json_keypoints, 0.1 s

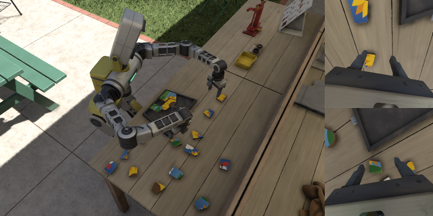R 435 -165 70, -18 11 -98, 52 86 0, 85. L 560 199 78, 0 0 -100, -82 58 0, 65. Base. Camera 617 -871 1173, -22 59 -78, 94 35 0
{"right": {"points": [456.8, -178.8, 187.0, 408.0, -210.4, 69.7, 462.2, -120.5, 69.8]}, "left": {"points": [560.5, 199.9, 198.3, 525.6, 224.1, 78.2, 595.3, 174.7, 78.4]}, "base": [0.0, 0.0, 0.000]}

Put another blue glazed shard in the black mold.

{"right": {"points": [487.3, -235.8, 185.7, 427.5, -243.2, 69.4, 510.9, -179.4, 69.9]}, "left": {"points": [560.6, 199.9, 198.4, 525.8, 224.1, 78.4, 595.4, 174.7, 78.5]}, "base": [-0.2, 0.0, 0.000]}
